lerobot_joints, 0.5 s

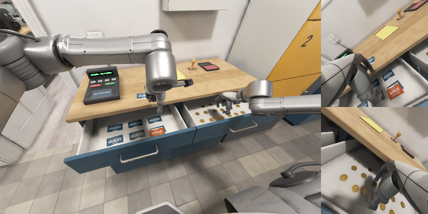R joints 11 107 -41 127 46 -30 63, 506 -500 78, 0 0 -100, 100 2 0, 21, tips 15 25 122, 17 77 124, 7 47 80, -11 44 71. L joints 102 25 -71 104 -113 97 -81, 497 -113 215, 0 0 -100, -100 -2 0, 36, tips 13 -15 126, 17 -87 127, 7 -47 80, -11 -43 71. Torso joints 594. Camera 134 -26 553, 70 -20 -68, -27 -96 0
{"right_j1.pos": 11.3, "right_j2.pos": 107.1, "right_j3.pos": -41.2, "right_j4.pos": 126.8, "right_j5.pos": 45.7, "right_j6.pos": -29.9, "right_j7.pos": 63.5, "right_grip.pos": 20, "right_thumb_x.pos": 15.5, "right_thumb_y.pos": 25.0, "right_thumb_z.pos": 122.3, "right_index_x.pos": 17.1, "right_index_y.pos": 77.0, "right_index_z.pos": 123.6, "right_middle_x.pos": 6.7, "right_middle_y.pos": 47.4, "right_middle_z.pos": 79.8, "right_ring_x.pos": -10.8, "right_ring_y.pos": 43.5, "right_ring_z.pos": 71.3, "left_j1.pos": 101.9, "left_j2.pos": 24.7, "left_j3.pos": -70.8, "left_j4.pos": 103.7, "left_j5.pos": -112.9, "left_j6.pos": 96.7, "left_j7.pos": -81.0, "left_grip.pos": 35, "left_thumb_x.pos": 13.5, "left_thumb_y.pos": -14.7, "left_thumb_z.pos": 125.6, "left_index_x.pos": 16.6, "left_index_y.pos": -86.6, "left_index_z.pos": 127.4, "left_middle_x.pos": 6.6, "left_middle_y.pos": -46.8, "left_middle_z.pos": 79.9, "left_ring_x.pos": -11.2, "left_ring_y.pos": -43.4, "left_ring_z.pos": 71.4, "t1.pos": 594.5}

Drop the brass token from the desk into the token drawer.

{"right_j1.pos": 15.6, "right_j2.pos": 122.0, "right_j3.pos": -35.2, "right_j4.pos": 130.3, "right_j5.pos": 71.8, "right_j6.pos": -27.5, "right_j7.pos": 51.2, "right_grip.pos": 20, "right_thumb_x.pos": 15.7, "right_thumb_y.pos": 24.6, "right_thumb_z.pos": 122.8, "right_index_x.pos": 17.2, "right_index_y.pos": 76.9, "right_index_z.pos": 123.5, "right_middle_x.pos": 6.7, "right_middle_y.pos": 47.5, "right_middle_z.pos": 79.5, "right_ring_x.pos": -10.8, "right_ring_y.pos": 43.4, "right_ring_z.pos": 70.8, "left_j1.pos": 101.9, "left_j2.pos": 24.6, "left_j3.pos": -70.8, "left_j4.pos": 103.7, "left_j5.pos": -112.9, "left_j6.pos": 96.7, "left_j7.pos": -81.1, "left_grip.pos": 35, "left_thumb_x.pos": 13.6, "left_thumb_y.pos": -14.7, "left_thumb_z.pos": 125.6, "left_index_x.pos": 15.9, "left_index_y.pos": -87.3, "left_index_z.pos": 127.8, "left_middle_x.pos": 6.6, "left_middle_y.pos": -46.9, "left_middle_z.pos": 79.4, "left_ring_x.pos": -11.2, "left_ring_y.pos": -43.3, "left_ring_z.pos": 71.5, "t1.pos": 594.4}
